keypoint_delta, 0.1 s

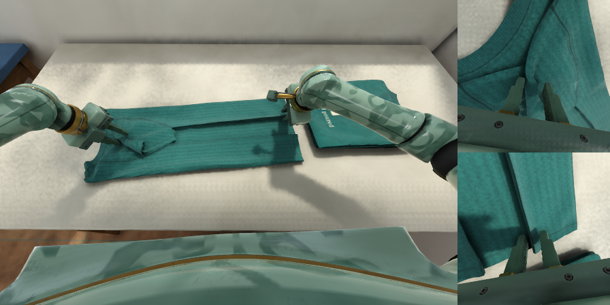R 194 484 400, -4 92 39, -10 -39 91, 20. L -335 468 299, 25 93 26, 66 -36 66, 30. Base. Camera 1310, 0 89 47, 100 0 0

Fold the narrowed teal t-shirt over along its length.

R500495508502506473501511485 L509496509503500503482505484 B500500500
